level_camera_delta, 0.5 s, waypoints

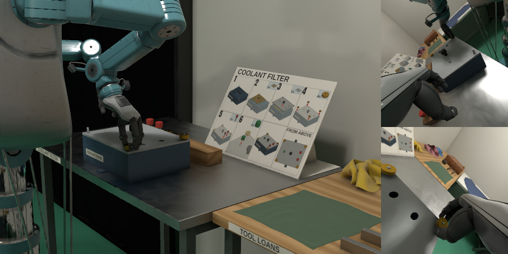R -168 404 1433, 0 100 0, 67 0 -74, 22, tips 15 29 124, 23 66 125, 6 67 125. L -275 388 1787, 0 100 0, -74 0 68, 50, tips 15 -14 124, 22 -79 125, 4 -79 125. Base. Camera 511, 0 24 97, 100 0 0

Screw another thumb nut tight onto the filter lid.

R500500500500542500485t501514496i499493498m500491497 L500500500500500500501t500500500i500500500m500499500
